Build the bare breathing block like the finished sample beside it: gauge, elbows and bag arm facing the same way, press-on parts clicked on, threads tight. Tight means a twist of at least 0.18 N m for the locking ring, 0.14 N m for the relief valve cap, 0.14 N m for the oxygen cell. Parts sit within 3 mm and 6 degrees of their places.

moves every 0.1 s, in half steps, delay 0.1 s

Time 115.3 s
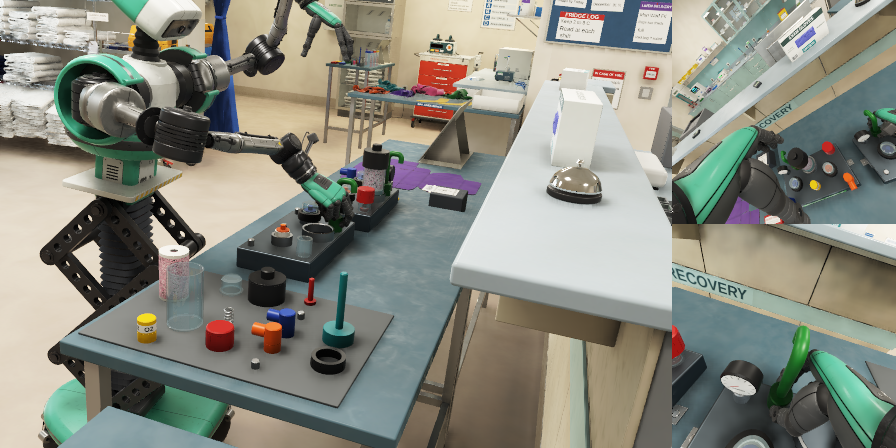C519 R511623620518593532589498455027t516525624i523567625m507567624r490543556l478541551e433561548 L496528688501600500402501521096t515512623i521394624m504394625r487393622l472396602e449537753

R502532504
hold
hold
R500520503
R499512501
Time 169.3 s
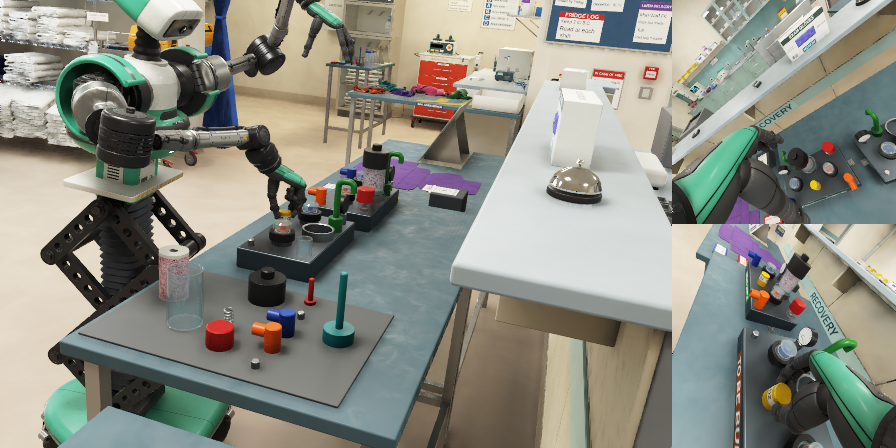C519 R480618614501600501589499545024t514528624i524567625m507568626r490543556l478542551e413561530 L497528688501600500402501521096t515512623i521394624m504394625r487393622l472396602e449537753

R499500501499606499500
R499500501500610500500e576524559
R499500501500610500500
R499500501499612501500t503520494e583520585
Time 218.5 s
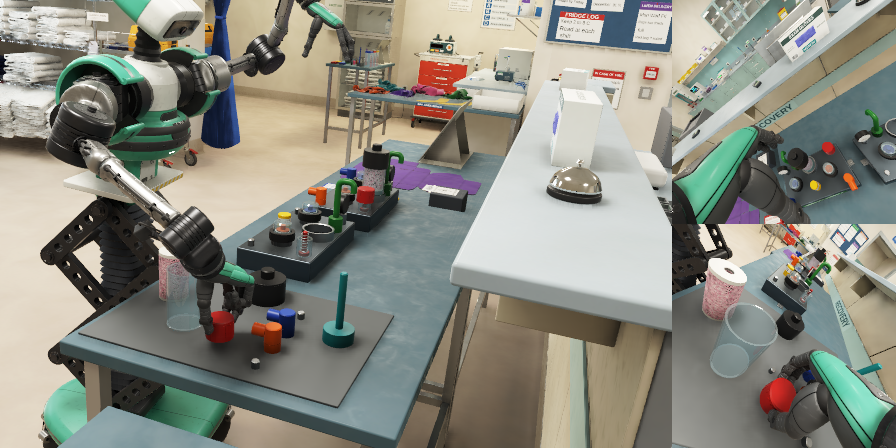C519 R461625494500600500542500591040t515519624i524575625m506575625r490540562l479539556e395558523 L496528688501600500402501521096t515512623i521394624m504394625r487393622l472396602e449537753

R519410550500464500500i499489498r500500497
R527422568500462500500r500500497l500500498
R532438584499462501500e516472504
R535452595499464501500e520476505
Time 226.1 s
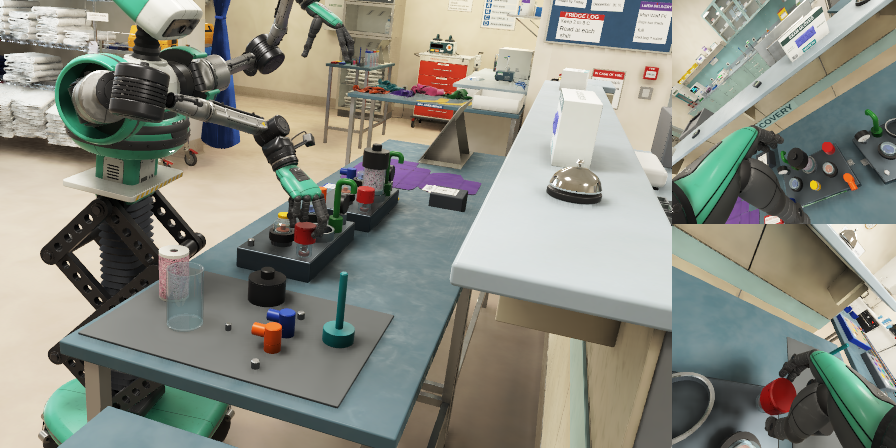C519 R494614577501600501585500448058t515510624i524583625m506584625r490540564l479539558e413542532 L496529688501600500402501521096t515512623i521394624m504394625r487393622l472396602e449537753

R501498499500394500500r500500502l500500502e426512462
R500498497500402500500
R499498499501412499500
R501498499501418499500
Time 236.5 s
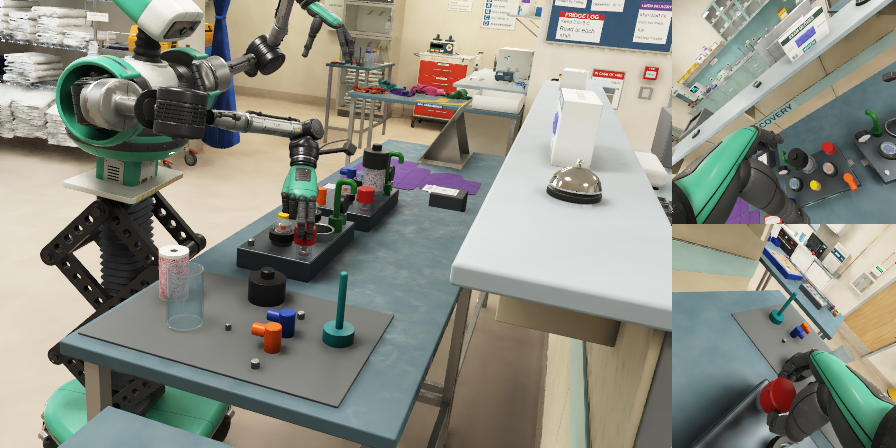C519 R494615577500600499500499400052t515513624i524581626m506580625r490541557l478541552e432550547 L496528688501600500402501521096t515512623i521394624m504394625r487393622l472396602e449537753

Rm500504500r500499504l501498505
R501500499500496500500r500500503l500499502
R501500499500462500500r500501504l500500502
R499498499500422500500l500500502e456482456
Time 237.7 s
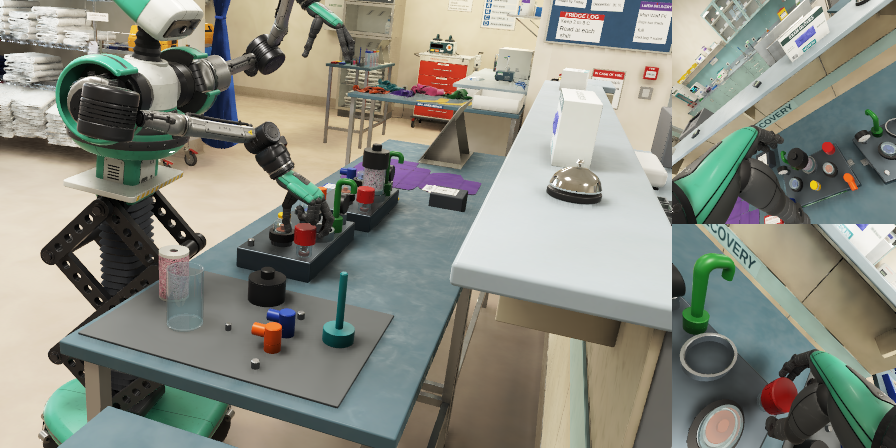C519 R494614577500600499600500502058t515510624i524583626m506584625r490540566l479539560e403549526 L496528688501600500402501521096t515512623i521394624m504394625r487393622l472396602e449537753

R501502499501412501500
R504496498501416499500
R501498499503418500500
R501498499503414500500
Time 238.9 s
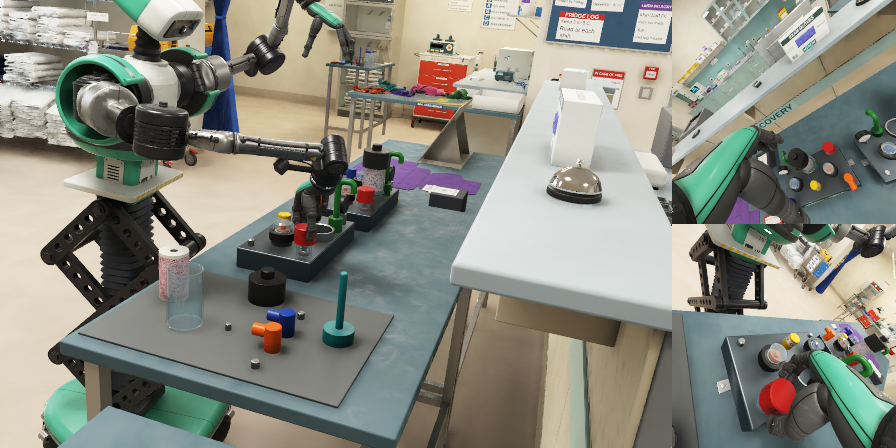C519 R494615576500600501450499587047t515516625i524578626m506578625r490540566l479539560e429558543 L497528688501600500402501521096t515512623i521394624m504394625r487393622l472396602e449537753

R500500500497394500500t501511498i499496499m500496499r500500497l500500498e561494575
R500498500497424500500t501517496i499494498m500495498l501500497
Rt501520496i499492499m500492498r500500497
R499498501497522500500t500520496i499491499m500491498r500500497l501501497
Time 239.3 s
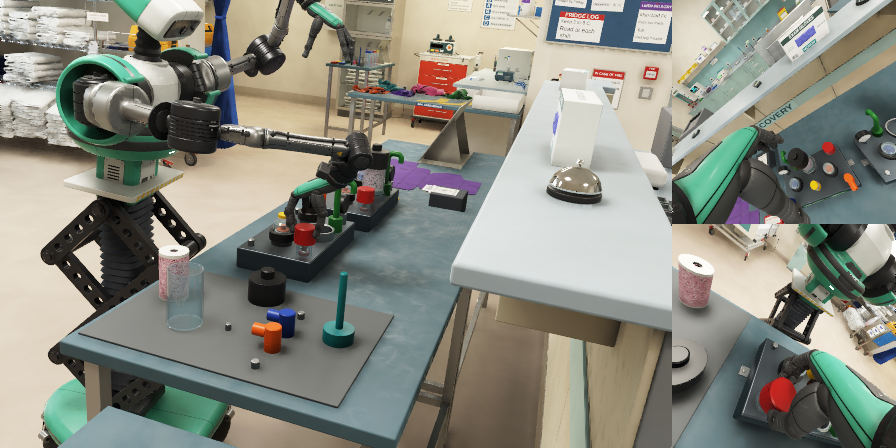C519 R494615577499600501414499551041t517520624i523575625m506576625r490540563l479539557e437558553 L497529688501600500402501521096t515512623i521394624m504394625r487393622l472396602e449537753

R497498500497570500500t499520496i499491499r500500497
R497498500497600500500r500500497l500500498e442500430
R497498500497608500500r500500497l500500498
R499498501500608500500l500500498
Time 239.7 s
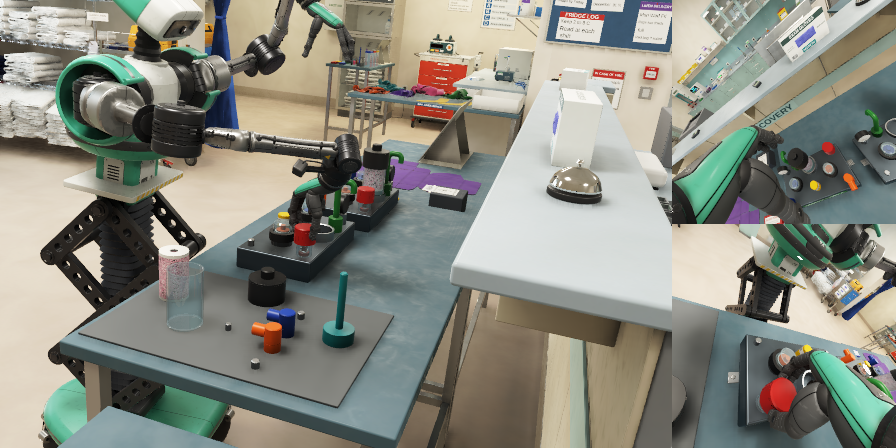C519 R494615576499600499457500590040t515519624i523574625m507575625r491540560l479540554e428558541 L497528688501600500402501521096t515512623i521394624m504394625r487393622l472396602e449537753

R499498501500606500500t502521495r500501497l500501498e414494431
R499500501499606499500
R499500501500606497500
R499498501500604497500r499501499l500501499e425482460
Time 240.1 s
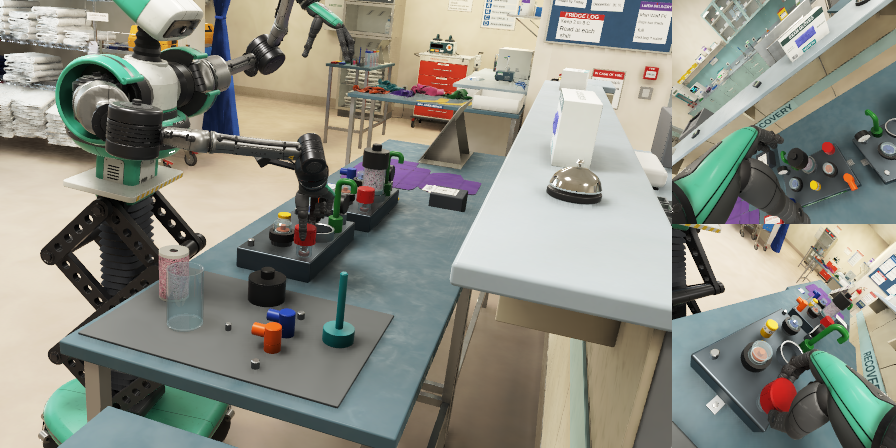C519 R494615576500600499540501591040t515520624i523574625m507575625r491541557l479541552e411557529 L496528688501600500402501521096t515512623i521394624m504394625r487393622l472396602e449537753

R499498501501598499500
R500500500500592500500
R499500501500586500500r500501499l500501499
R499500501500582500500
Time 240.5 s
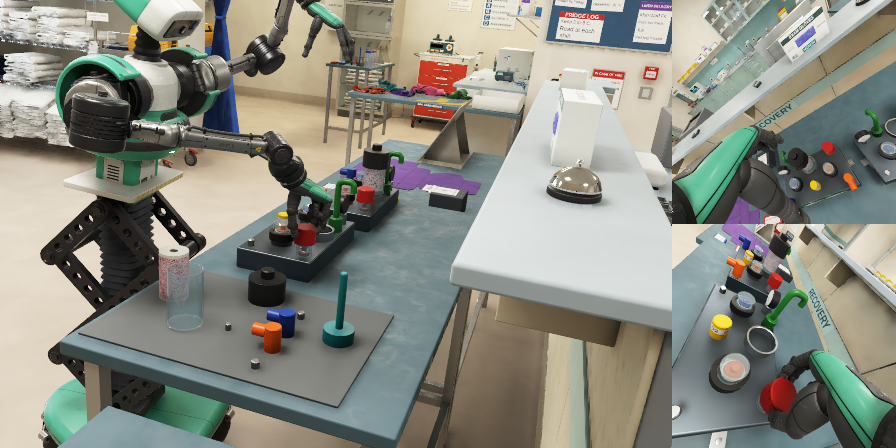C519 R494615576500600500584500555040t515520624i523575625m506575625r490541557l478542552e401553525 L497528688501600500402501521096t515512623i521394624m504394625r487393622l472396602e449537753

R499500501500584500500
R501500501497586500500t504520496r500501499
R501500501497592500500
R501498501497600500500
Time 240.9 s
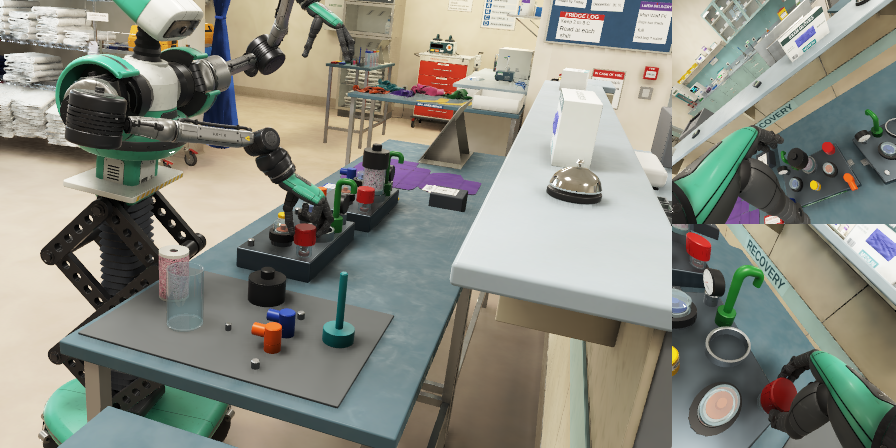C519 R494615576500600500600500497040t515520624i523575625m506576625r490543556l478542551e402552525 L496528688501600500402501521096t515512623i521394624m504394625r487393622l472396602e449537753

R501500501497606500500
R503500500499608501500
R503498500499608501500e588494555
R501498501497608503500e587488562
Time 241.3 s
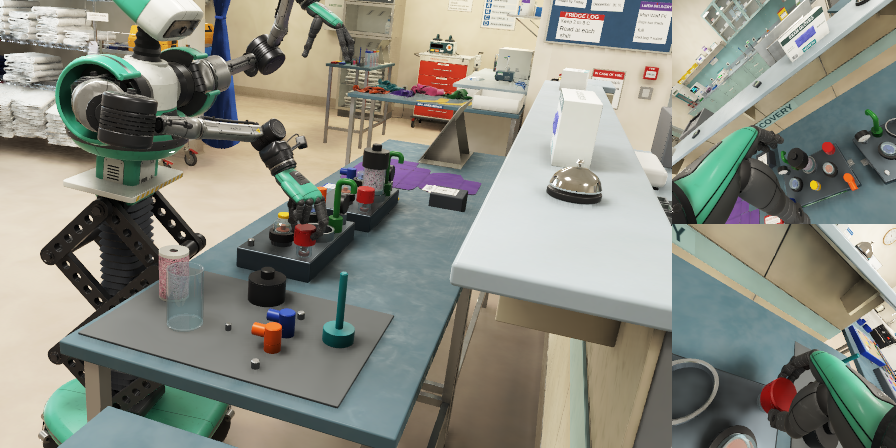C519 R494615577501600501571500429040t516520624i523575625m506576625r490543555l478542551e417552533 L496528688501600500402501521096t515512623i521394624m504394625r487393622l472396602e449537753

R503498500496606502500t502511498i500495499m500495499
R501500499497606503500t500501500i500499500m500499500e573500568
R500498500499588501500t500499500i500501500m500501500e555492556
R500498500499550501500t500499500i500502500m500502500
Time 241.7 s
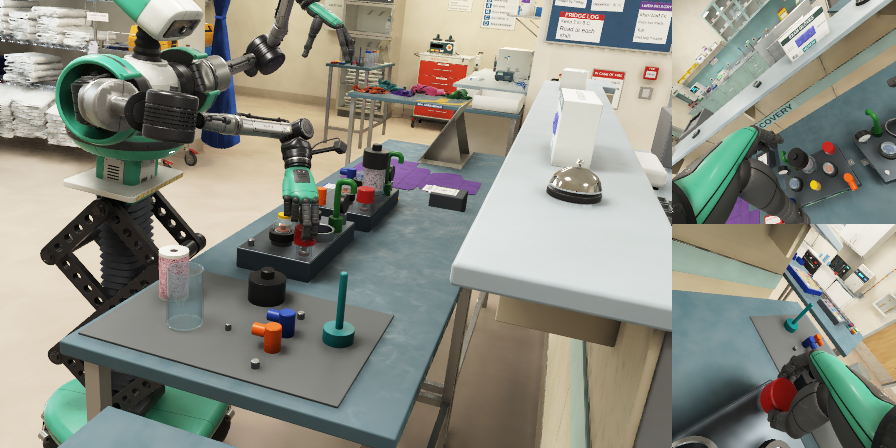C519 R494615577501600500507500400043t515519625i524576625m506577625r490543555l478542551e431551545 L497528688501600500402501521096t515512623i521394624m504394625r487393622l472396602e449537753

Rt500498500i500502500m500502500
R499498499499502501500t500497500i500503500m500502500
Rt500492500i500507500m500507500r500499502l500499501
Ri500505500m500506500r500498506l501498505
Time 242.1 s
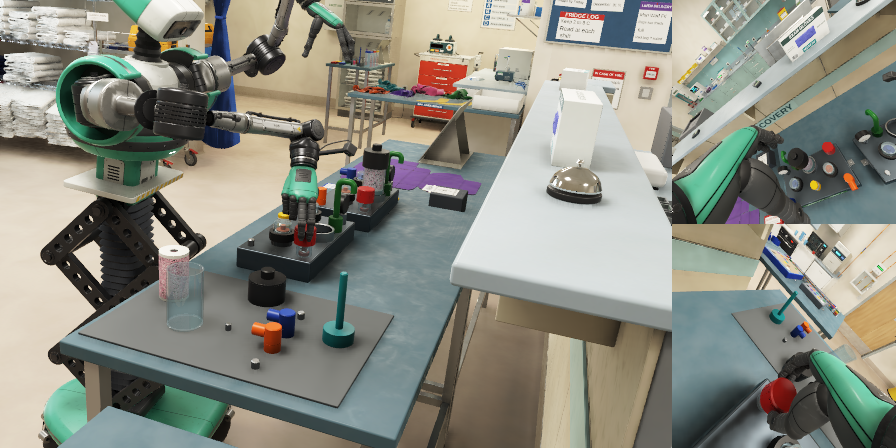C519 R494615577500600500500500400050t515515625i524580625m507580625r490542556l478542551e432551547 L496528688501600500402501521096t515512623i521394624m504394625r487393622l472396602e449537753

Rm500503500r500499505l501497505
Rr500499507l501498505
R500500500500488500500l500500503
R500500500500450500500r500499504l500500503e475486474
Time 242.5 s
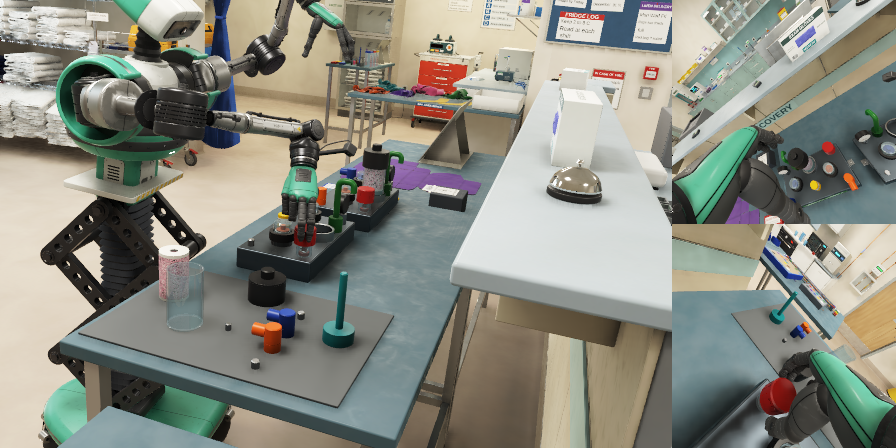C519 R494615577500600500503500400058t515510625i524583625m507584625r490540563l479539557e432551546 L497528688501600500402501521096t515512623i521394624m504394625r487393622l472396602e449537753

R499500499500414500500r500500502
R499498499500396500500r500500502
R497500500500394500500l500500501e425492439
R497500500500394500500
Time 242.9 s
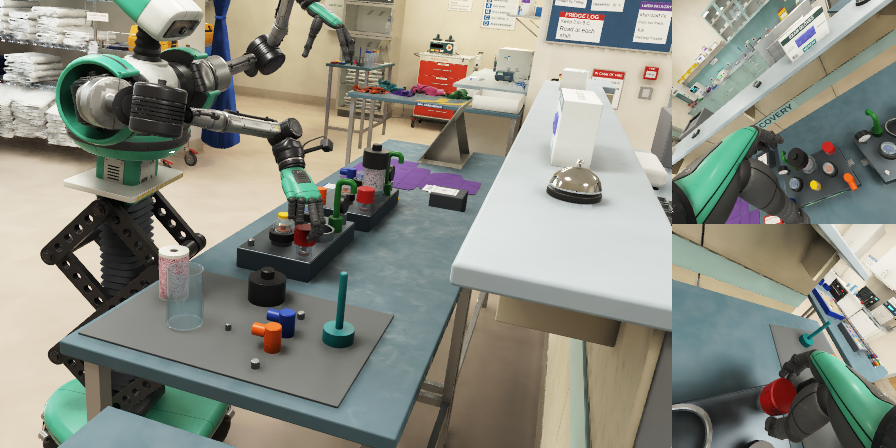C519 R494615577500600499565500424058t515510625i524583625m507583625r490540566l478539559e420548536 L496528688501600500402501521096t515512623i521394624m504394625r487393622l472396602e449537753

R500500500500394500500
R500498500501392499500e420508456
R499498499503394500500
R499498499503402500500
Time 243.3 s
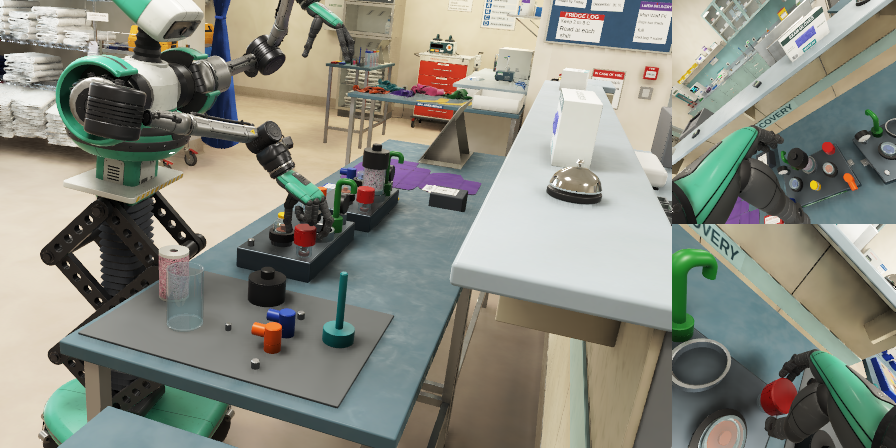C519 R494615577499600499599501490058t515510625i524583625m507583625r490540566l478539559e405549526 L496529688501600500402501521096t515512623i521394624m504394625r487393622l472396602e450538753

R501496499501410499500e466500487
R501498499501414499500
R501498499501418499500
R501504499503420500500
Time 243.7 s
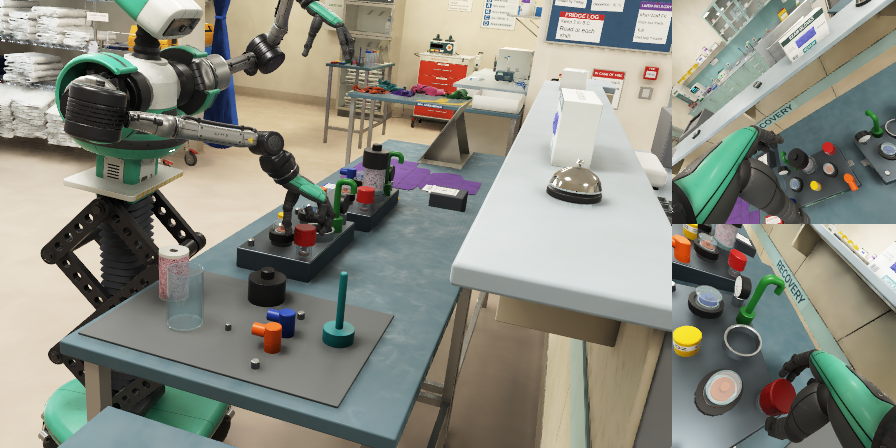C519 R493615576500600499587501550058t515510625i524583625m507583625r490540566l478539559e401550525 L496528688501600500402501521096t515512623i521394624m504394625r487393622l472396602e449537753

R503498500501414501500e526532507
R501500499500406500500
R500500500500400500500
R500496500501396499500
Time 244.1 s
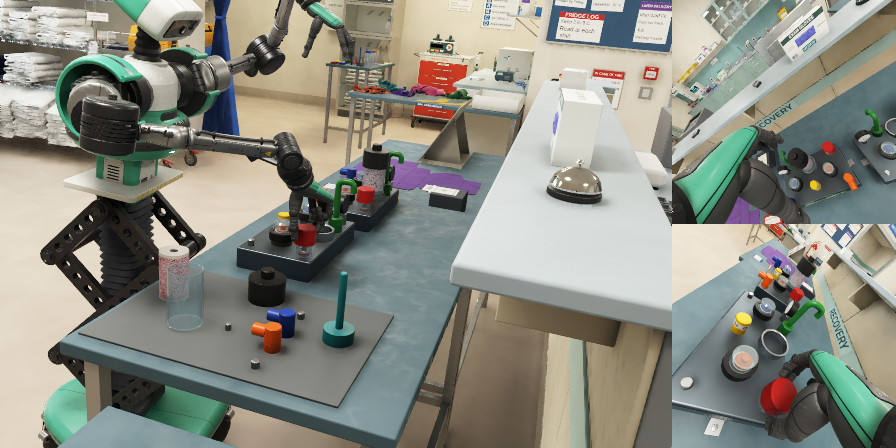C519 R494615576500600499539501592058t515510625i524583625m507583625r490540566l478539559e409556528 L497528688501600500402501521096t515512623i521394624m504394625r487393622l472396602e449537753

R499498501500392500500e584510551
R500500500500392500500t500502500i500498500m500498500
R503500500500394500500t500508500i500492500m500492500
R501502501499394501500t500503500i500497500m500496500e582500576
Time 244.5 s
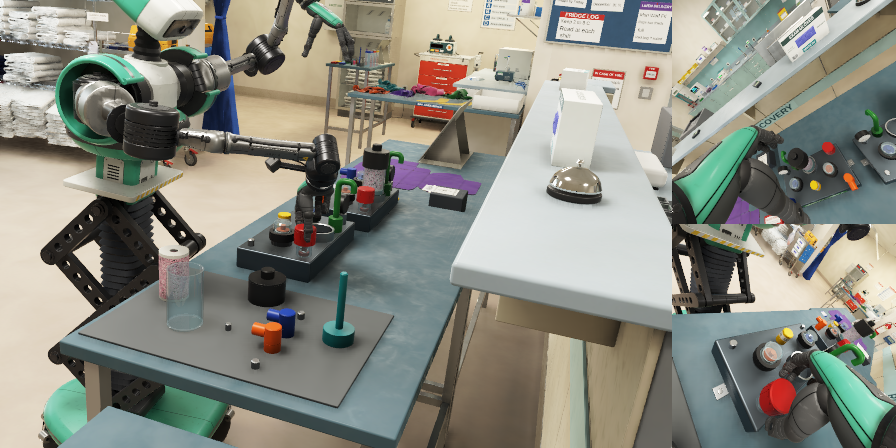C519 R494615576500600501465499593054t515512625i524581625m507581625r490540566l478539559e426559539 L496528688501600500402501521096t515512623i521394624m504394625r487393622l472396602e449537753

R500500500497392500500t500506500i500497500r500500499
R501498499497398500500t500501500i500498500m500499500r499500500
R501498499497432500500t500504500i500495500m500495500r499500500
R499500499496478502500t500504500i500495500r500500501
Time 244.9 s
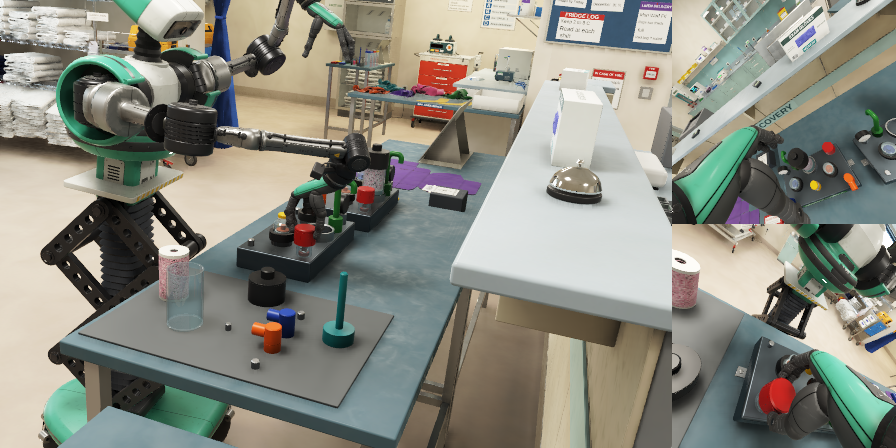C519 R494615577500600501415499552045t515516625i524576625m507577625r490540566l478539559e437558553 L497528688501600500402501521096t515512623i521394624m504394625r487393622l472396602e449537753

R498500496496534499500t500505500i500499500m500495500e486494479
R500500497497578500500t500505499i500497499m500499499r501500500
R498500496500602500500t502513498i499494499m500496499r500500497l501500498
R497500497500608500500t503519496i499490498m499492497e428500422
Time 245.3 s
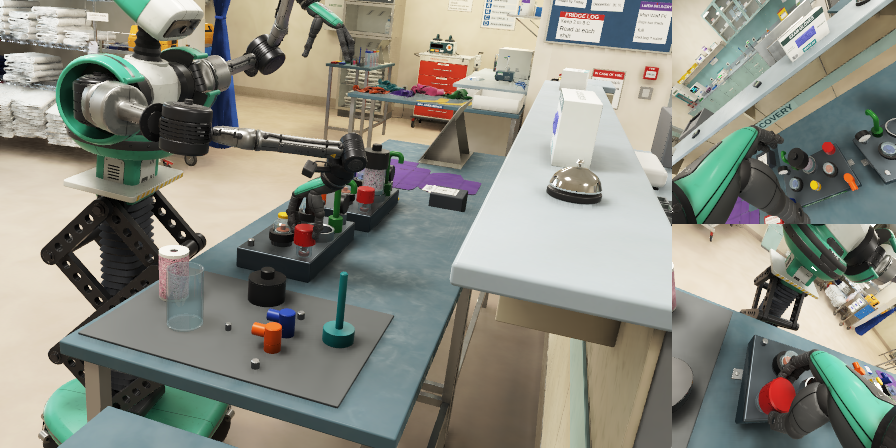C519 R494615577500600500444500583042t514518624i524575625m507575625r490540566l478539559e431559545 L497528688501600500402501521096t515512623i521394624m504394625r487393622l472396602e449537753

R499498499500608500500t503520496m499491498r500500497l501500497
R497500500500608500500t504520496i499488498m500490498r500500497
R497498500501608499500r500500497l501500498e410488438
R497498500500608497500r500500497l500500498
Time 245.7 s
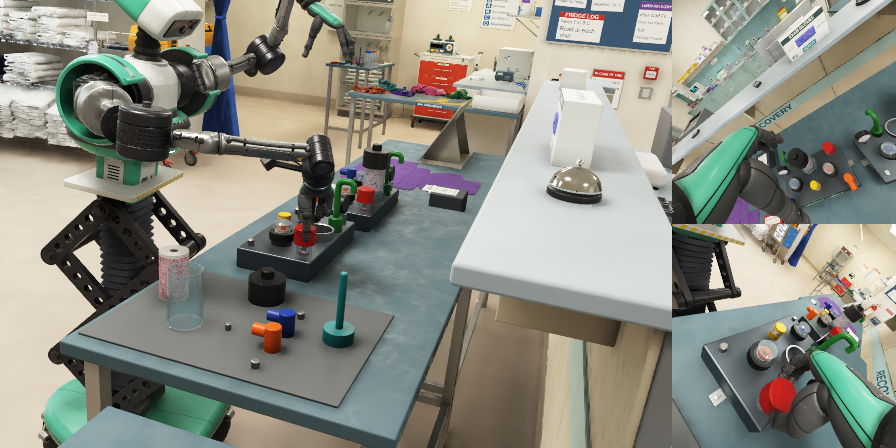C519 R494616576499600499516501599040t514519624i524574625m506573625r490540562l479539556e414557531 L497528688501600500402501521096t515512623i521394624m504394625r487393622l472396602e449537753

R497500500500602500500r500500497l500500498
R497500500501598499500
R496500502501592499500t505521495i498489498r500501497l500501498e454476482
R496500502501586499500
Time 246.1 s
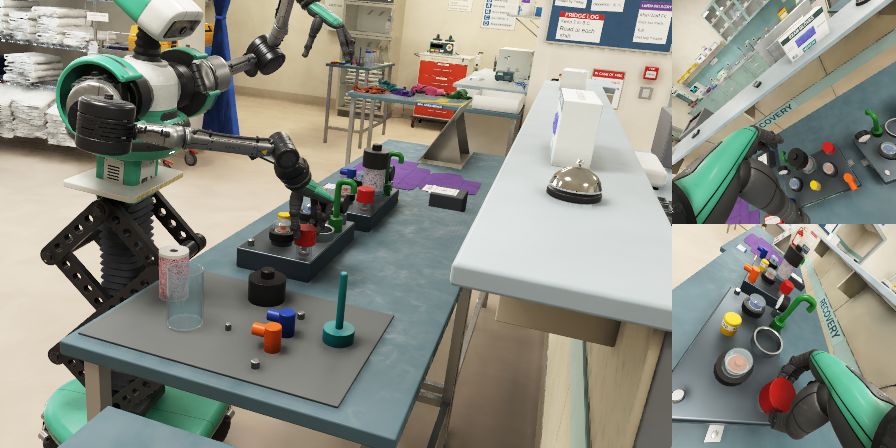C519 R494616576500600499581501559040t514519624i524574625m507574625r490540559l479540553e402553525 L497528688501600500402501521096t515512623i521394624m504394625r487393622l472396602e449537753

R497500503500584500500
R497500503500588500500r499501498l500501498
R496500504499592499500
R499500504499596499500
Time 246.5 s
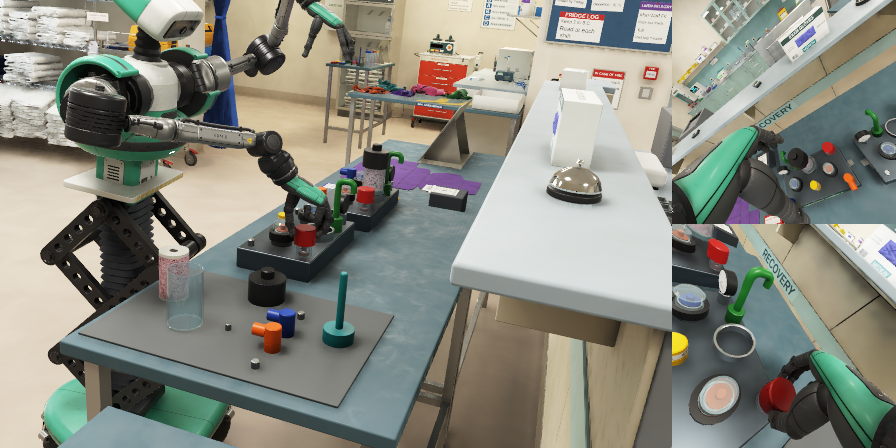C519 R494615576499600500600501509040t515520624i524575625m506574625r490541557l478541551e401551525 L497528688501600500402501521096t515512623i521394624m504394625r487393622l472396602e449537753

R499500504499602499500t504520496m499490497r500502499
R500500506500606500500
R502500504500608500500
R502498504499608499500e586496555
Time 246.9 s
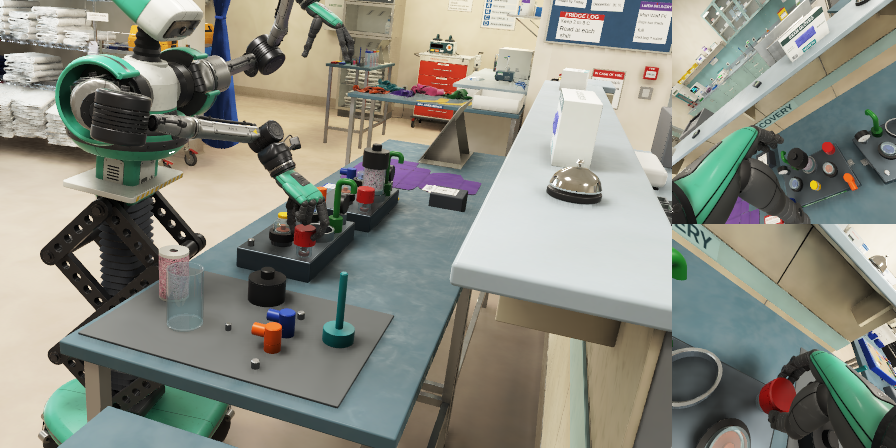C519 R494615576500600500580500439040t513519624i524574625m506573625r490543556l478541551e414552531 L496528688501600500402501521096t515512623i521394624m504394625r487393622l472396602e449537753

R500498503499608499500
R501498501499608499500
R500500503500606500500t512520496e569500567
R502498504499578501500t517518497m500492498e550484555
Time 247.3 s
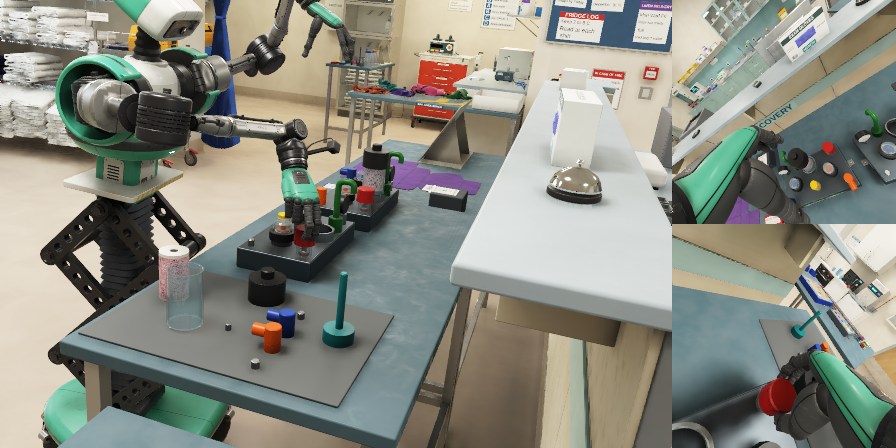C519 R493616576500600500517500401036t504522623i524573625m506572625r490543556l478541551e429552543 L496528688501600500402501521096t515512623i521394624m504394625r487393622l472396602e449537753

R506496505499538499500t519514498i498492499m500495499
R510496504499512499500t517508499i498493499m500497499
Rt515504500i498495499m500499500
Rt514502501i498496499m500501500
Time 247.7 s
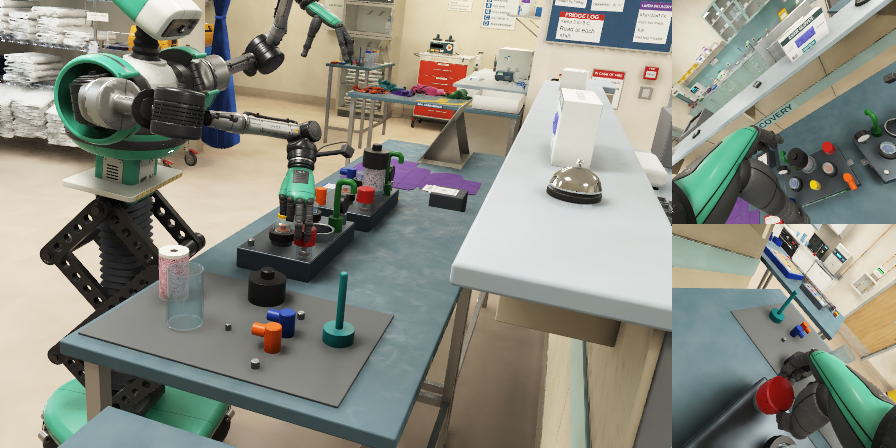C519 R492616576499600499501499400035t504522623i524574626m506571625r490543556l478541551e432551546 L496528688501600500402501521096t515512623i521394624m504394625r487393622l472396602e449537753

Rt513501501r500499501l500500501
Rt509507500i499494499m500498499r500499503l501499502
Rt508513498i499491498m500494498
R504498501t509521496i499487498m500490497r500500501l501500501
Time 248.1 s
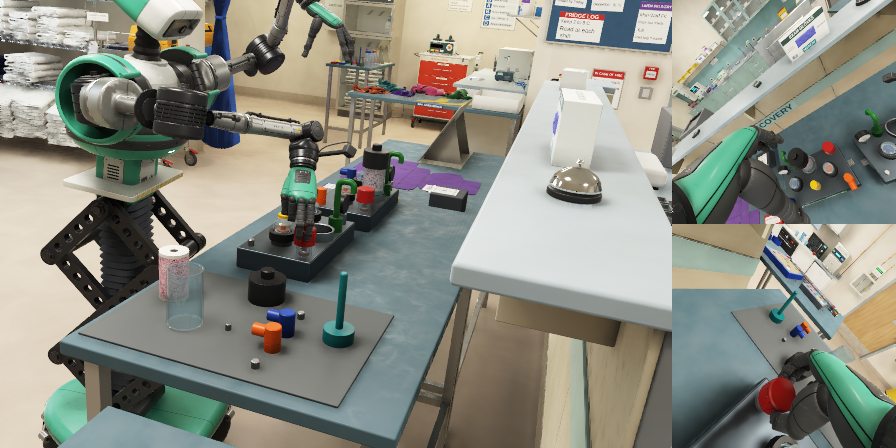C519 R493616577499600499501499400041t512519624i523575625m505574625r490542558l479541553e432551547 L496528688501600500402501521096t515512623i521394624m504394625r487393622l472396602e449537753

Rr500501499l500501499
Rt508519496i499488498m500491498
Rt503508499i499495499m500496499
R507498501500500497500t500499500i500501500m500501500r500499501l500499501e500492500
Rt500498500e503482506
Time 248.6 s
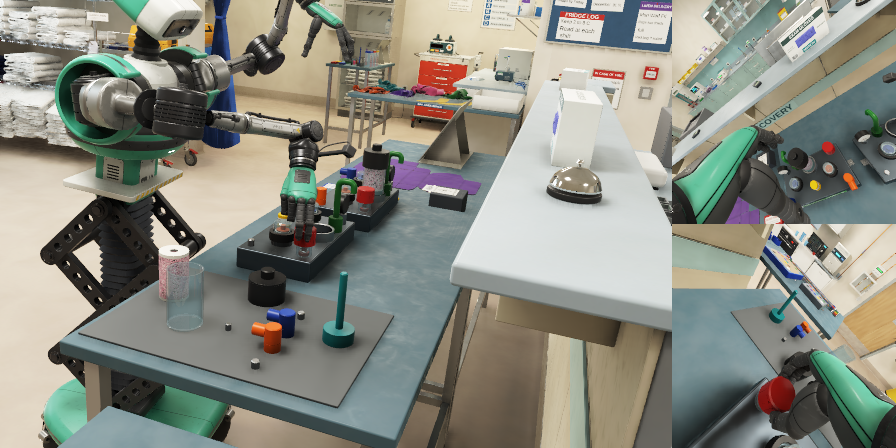C519 R493616577499600499501499400041t512519624i523576626m505574625r490543557l478541552e432550547 L496528688501600500402501521096t515512623i521394624m504394625r487393622l472396602e449537753

Rt501498500i500502500m500502500
R503498500500498500500t501498500i500502500m500502500
R500500500t501497500i500504500m500504500
R500498500500498500500t501493500i500507500m501508500r500499503l500500502
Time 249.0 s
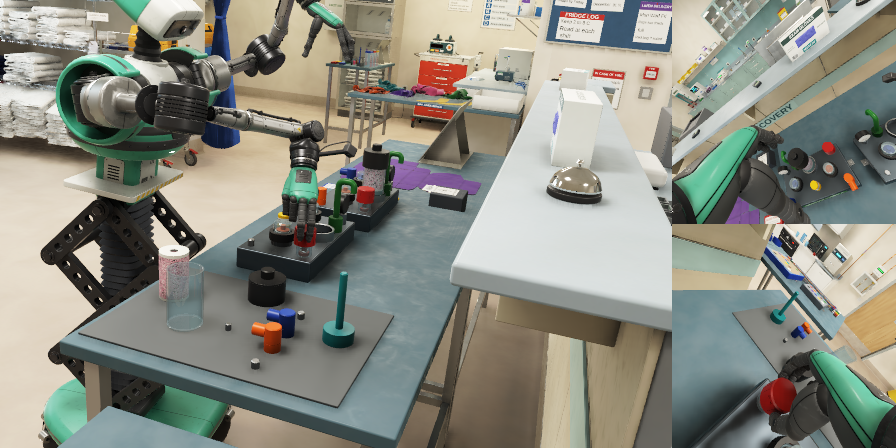C519 R494616577499600499502500400047t513516624i523578626m505577625r490542558l478540553e433549547 L497528688501600500402501521096t515512623i521394624m504394625r487393622l472396602e449537753

R500496500t502494500i500505500m501507500r500499505
R500482500m501504500r500500504l501498503
R500462500t501499500m501500500r500501503l501498503e494470500
R498454487500492500500t501497500i500503500m501502500r500500502l501499503e484460491
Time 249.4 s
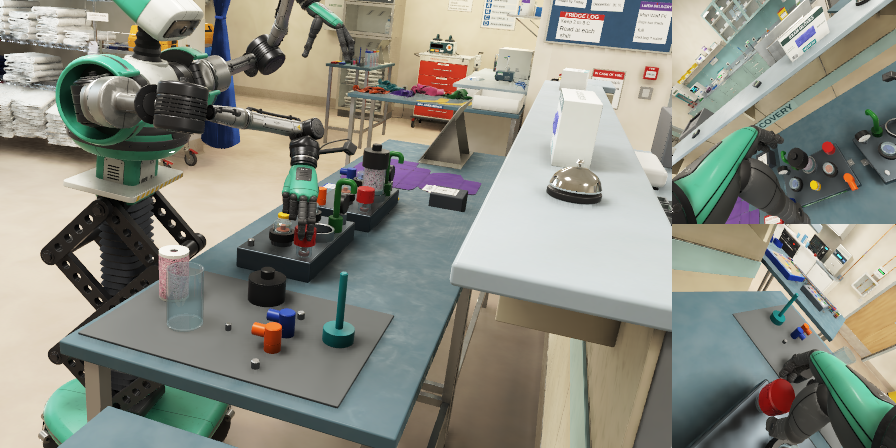C519 R494612577500600500502500400058t514510624i523583626m506583625r490541563l479539556e432546547 L497528688501600500402501521096t515512623i521394624m504394625r487393622l472396602e449537753

R496456469499480499500r500499503
R492470444500472500500r500499502l500500502
R493474422500466500500
R491484410500462500500l500500501
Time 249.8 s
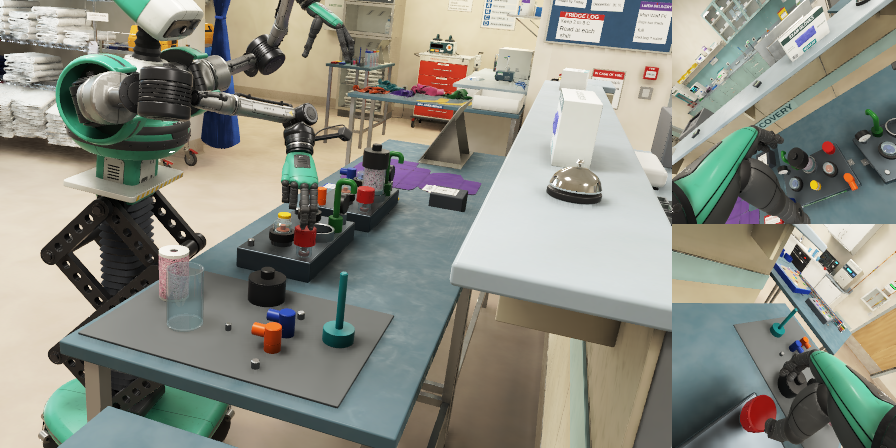C519 R493605566500600499520499402063t515508624i523586626m507585625r490540566l479539559e423542539 L497528688501600500402501521096t515512623i521394624m504394625r487393622l472396602e449537753

R489490408500460500500
R491494410500460500500e414508448
R492496408500460500500e413508455
R492498408500462500500
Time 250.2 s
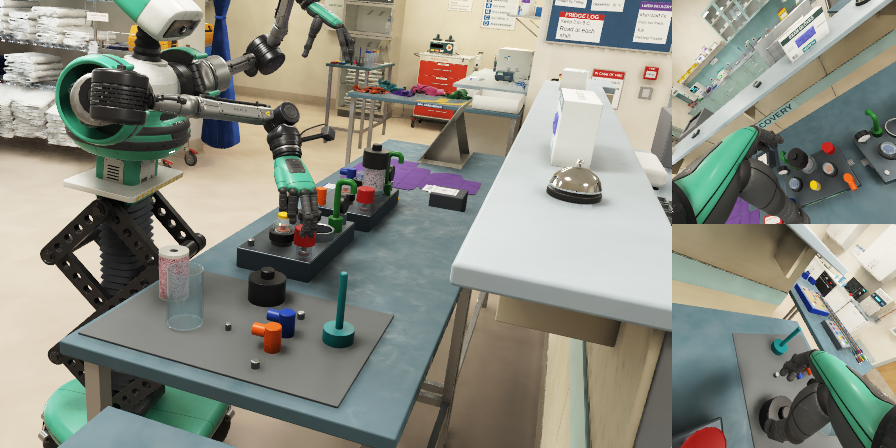C519 R491603547500600500547500412063t515508624i523586626m507585625r490540566l479539559e405543528 L496528688501600500402501521096t515512623i521394624m504394625r487393622l472396602e449537753

R491500407500462500500
R489506408500460500500
R491510407499460499500
R491518410499460499500
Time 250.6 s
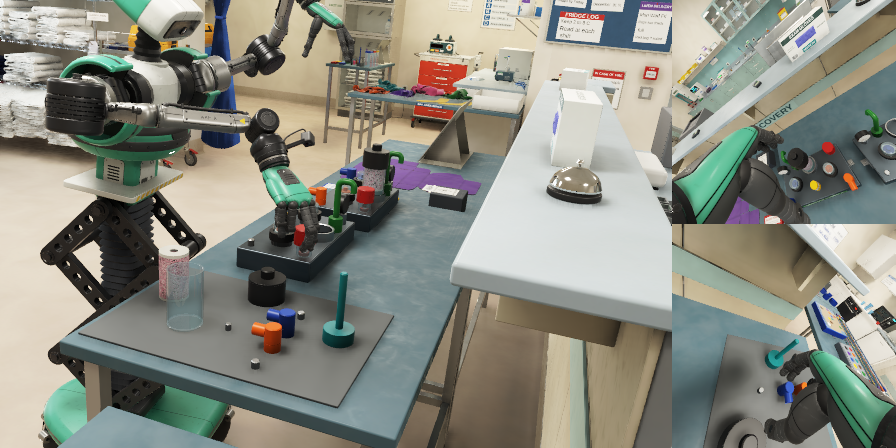C519 R489604528499600500570500429063t515508624i523586626m507585625r490540566l479539559e389549522 L496528688501600500402501521096t515512623i521394624m504394625r487393622l472396602e449537753

R492526414500460500500
R493540422500462500500
R493552431500462500500
R494558451499466499500
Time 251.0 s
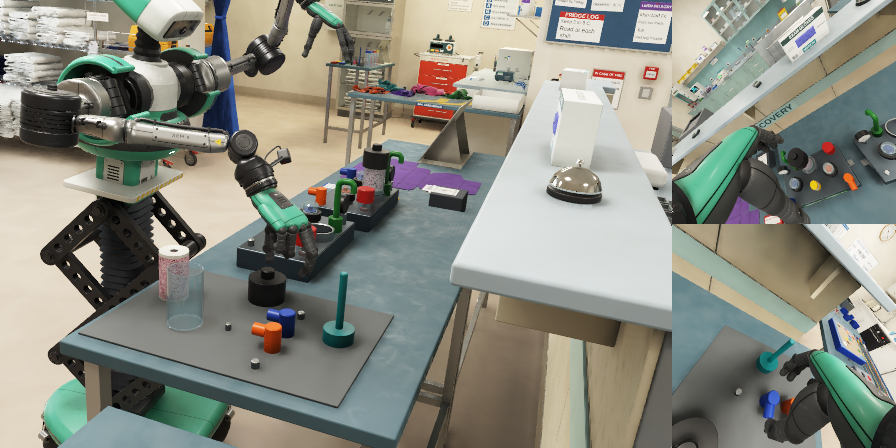C519 R487612511499600500587501451063t515508624i523586626m507585625r490540566l479539559e382553521 L496528688501600500402501521096t515512623i521394624m504394625r487393622l472396602e449537753

R496556469500472497500
R498546487500480497500
R500532494500488500500e506498500
R500518500500494500500
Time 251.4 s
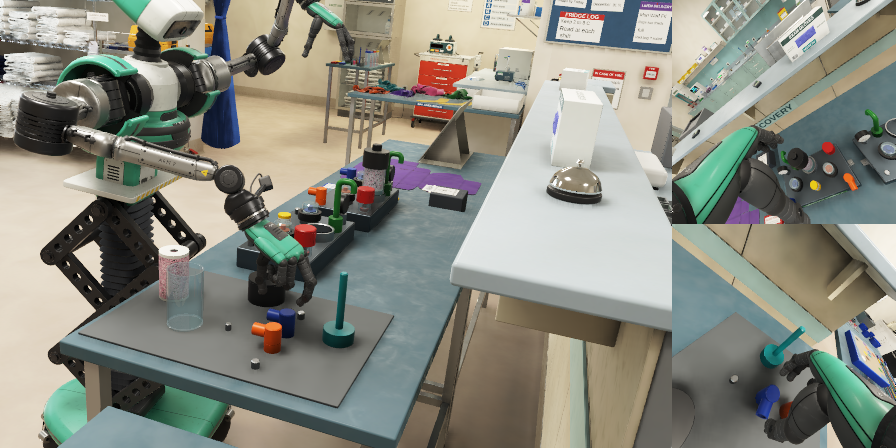C519 R487622507500600499594500465063t515508624i523586626m507585625r490540566l479539559e381555521 L496528688501600500402501521096t515512623i521394624m504394625r487393622l472396602e449537753

hold
hold
hold
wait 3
R500512500
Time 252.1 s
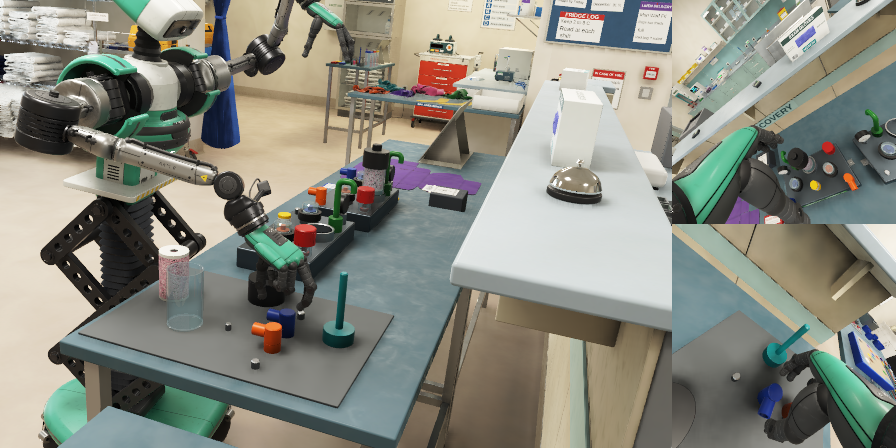C519 R487623507500600500594500466063t515507624i523586626m507585625r490540566l479539559e381555521 L497528688501600500402501521096t515512623i521394624m504394625r487393622l472396602e449537753

R500526500
R500534500
R500532500t500503500i500498500m500497500
R500526500t500506500i500496500m500495500
